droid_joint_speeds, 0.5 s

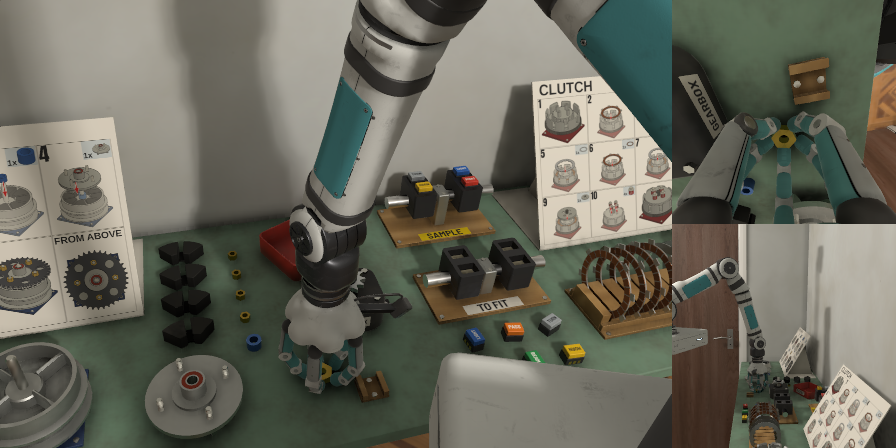R joints -45 51 111 0 18 -92, 386 330 16, 0 0 -100, -74 67 0, 27, tips 0 -20 148, 20 -6 148, 13 18 148, -13 18 147, -20 -7 147. Torso joints 821. Base. Camera -124 272 664, 79 8 -61, 13 -99 4

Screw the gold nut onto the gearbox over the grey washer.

[0.00, 0.00, 0.00, 0.00, 0.00, 0.00, 0.95, 0.000, 0.036, -0.019, -0.046, 0.016, -0.028, -0.027, -0.039, -0.027, 0.027, -0.040, -0.025, 0.045, 0.015, -0.025, 0.000, 0.000, 0.000, 0.000]
